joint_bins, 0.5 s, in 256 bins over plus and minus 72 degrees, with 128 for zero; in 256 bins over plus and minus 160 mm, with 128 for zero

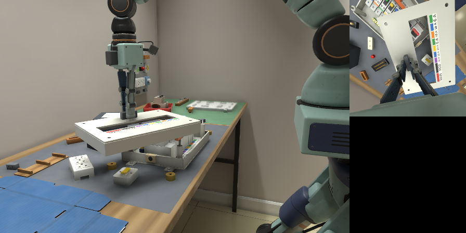R joints 6 34 21 94 -14 54 -39, 546 92 938, 0 1 -100, -86 51 0, 13. Torso joints 339. Base. Camera 157 722 1093, 35 -91 -23, -93 -36 -2

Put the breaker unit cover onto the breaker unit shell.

155 125 136 136 124 126 70 0 128 128 128 128
